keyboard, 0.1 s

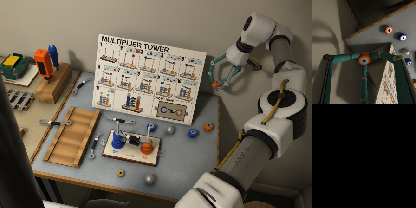R 311 722 788, -18 98 12, -91 -11 -41, 28, tips 0 -19 199, 18 11 199, -18 11 199. Base. Camera 870, 6 74 67, 100 -9 0

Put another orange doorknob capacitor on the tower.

> a17 r5 s16 q5 x14
